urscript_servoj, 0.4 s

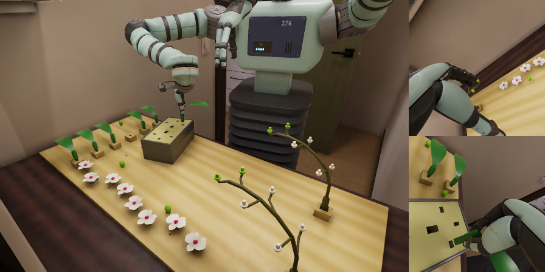R joints 68 65 -79 121 149 -135 -97, 301 -270 150, -2 2 -100, -78 -62 0, 1, tips 14 30 104, 14 50 105, 6 38 53. L joints 112 34 -78 99 108 -103 122, 466 -42 378, 0 0 -100, -100 0 0, 81, tips 13 10 103, 18 -89 104, 3 -89 105. Torso joints 320. Base. Camera 966 129 474, -79 -37 -49, -41 91 -3
servoj([1.1948, 1.1345, -1.3768, 2.1033, 2.6076, -2.3597, -1.6933]) # right
rq_move(251) # right
set_thumb([0.014, 0.030, 0.104]) # right
set_index([0.014, 0.050, 0.105]) # right
set_middle([0.006, 0.038, 0.053]) # right
servoj([1.9628, 0.6004, -1.3629, 1.7199, 1.8828, -1.8055, 2.1269]) # left
rq_move(0) # left
set_thumb([0.013, 0.010, 0.103]) # left
set_index([0.018, -0.089, 0.104]) # left
set_middle([0.003, -0.089, 0.105]) # left
set_torso([0.320])
set_base([0.000, 0.000, 0.0000])

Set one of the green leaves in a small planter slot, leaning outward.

servoj([1.1649, 1.1280, -1.3575, 2.0955, 2.5602, -2.3451, -1.6986]) # right
rq_move(255) # right
set_thumb([0.015, 0.040, 0.101]) # right
set_index([0.015, 0.040, 0.102]) # right
set_base([0.000, 0.000, 0.0001])
